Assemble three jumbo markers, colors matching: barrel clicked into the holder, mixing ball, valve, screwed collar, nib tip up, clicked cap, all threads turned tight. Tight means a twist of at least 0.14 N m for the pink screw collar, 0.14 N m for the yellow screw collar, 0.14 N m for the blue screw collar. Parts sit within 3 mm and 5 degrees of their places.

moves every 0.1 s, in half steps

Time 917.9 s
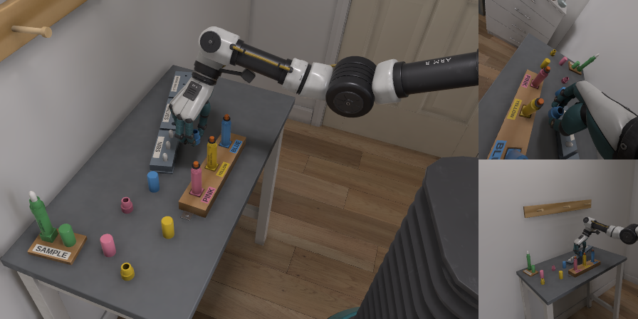C545 R485685446500600500442500419020t516527625i524561626m506563625r490542558l478541553e568635433

Rr500501499
Rm500498499
Ri499494498
Rr500500499l501501499
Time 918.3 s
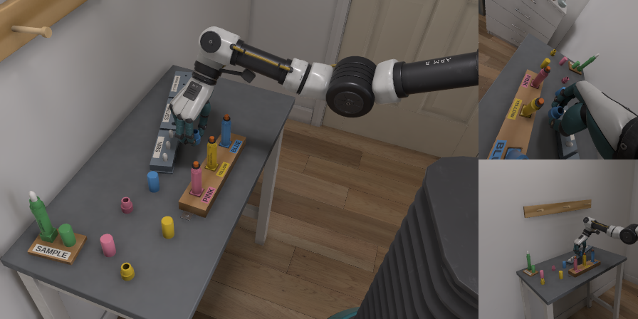C545 R485685446500600500442500419020t516526624i524561626m507562625r490542558l478541552e568635433

Rt500509498
hold
R506486501
R512474505
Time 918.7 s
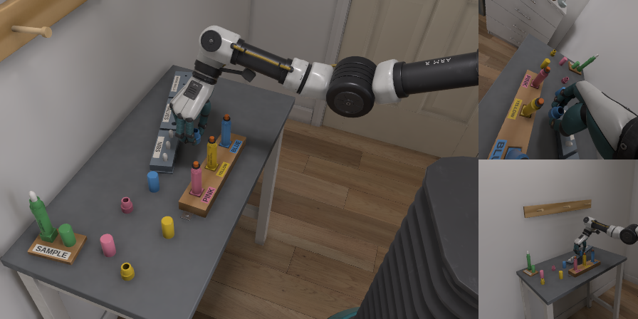C545 R485684446500600500442500419020t515527624i524561626m507563625r490542557l479542551e568635433

R526460518
R543452532
R556450545t502509498i498493498r500501499
R565454548500498500500
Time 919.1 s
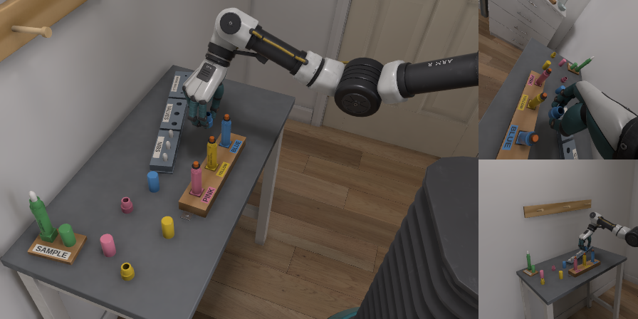C545 R494676453500600500442500419020t515527624i524561626m507563625r490543557l479542551e575640439

R560464545
R550474538
R534488525
R521498514
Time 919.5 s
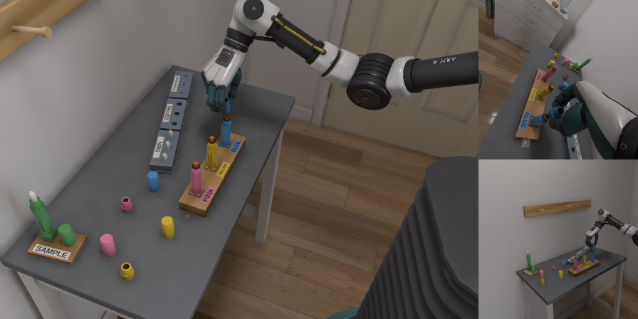C545 R503672460500600500442500418020t515527624i524561626m507563625r490543556l479542551e583642448

R511502505
hold
hold
hold
R504498498
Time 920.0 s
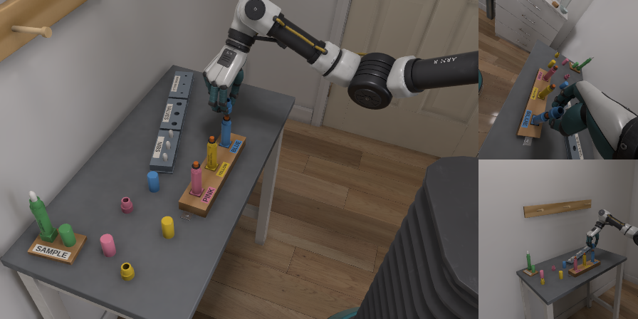C545 R503672461500600500442500418020t515527624i524561626m507563625r490543556l479542551e584642449

R504500498
R504506498
R502510498
R502514498
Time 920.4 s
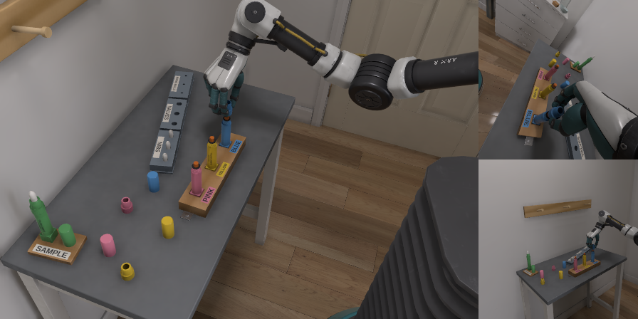C545 R504675461500600500442500418020t515527624i524561626m507563625r490543556l479542551e585643449

R502516498
R502518496
R502518496
R502514498
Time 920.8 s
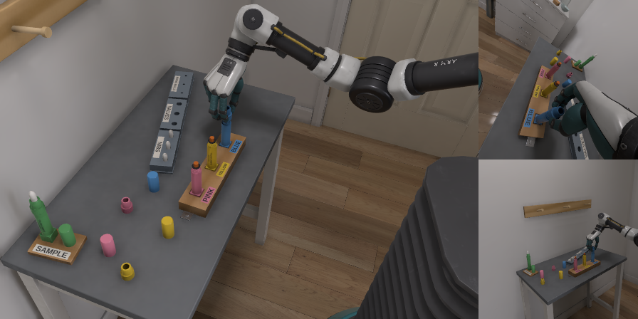C545 R504679461500600500442500418020t515527624i524561626m507563625r490543556l479542551e585644448

R504508498
R504502498
R502498498
hold
hold
